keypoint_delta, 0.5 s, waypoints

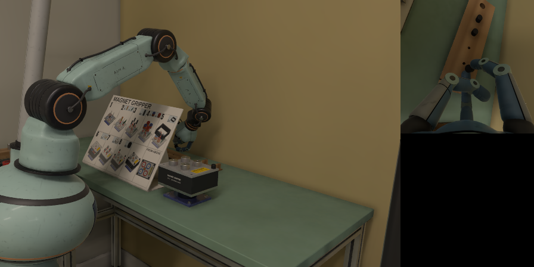R -83 413 1597, -40 73 55, 81 0 59, 22, tips 0 28 100, 15 6 146, -11 3 144. Base. Camera 472, 1 22 98, 100 -5 0

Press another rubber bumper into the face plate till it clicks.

R494500503514490521495511478t500499499i495500498m504500498 B500500500
